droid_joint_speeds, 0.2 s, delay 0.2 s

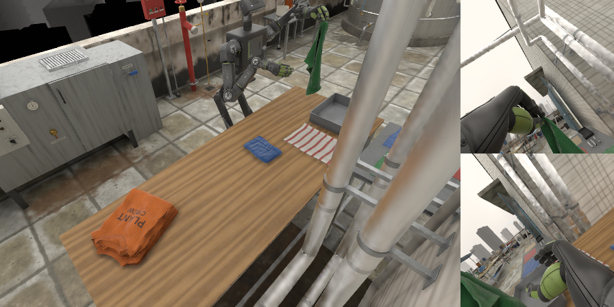R joints 23 24 -27 142 -3 -70 110, 475 -84 371, 63 76 -17, 77 -62 12, 49, tips 15 15 124, 21 79 126, 4 79 126, -13 79 122, -28 81 110. L joints 147 50 -117 120 27 -50 98, 534 137 619, 87 -19 -45, -44 9 -89, 0, tips 14 -39 125, 22 -50 126, 4 -53 126, -12 -47 122, -28 -49 109. Torso joints 462. Base. Camera 1356 -1458 1113, -54 49 -68, 70 71 -4

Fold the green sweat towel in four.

[0.08, -0.31, -0.26, -0.01, -0.48, -0.31, -0.02, 0.49, 0.000, 0.000, 0.000, 0.000, 0.000, 0.000, 0.000, 0.000, 0.000, 0.000, 0.000, 0.000, 0.000, 0.000, 0.000, 0.02, -0.29, -0.05, -0.07, 0.08, -0.42, 0.07, 1.00, 0.000, 0.000, 0.000, 0.000, 0.000, 0.000, 0.000, 0.000, 0.000, 0.000, 0.000, 0.000, 0.000, 0.000, 0.000, 0.003, 0.000, 0.000, 0.00]
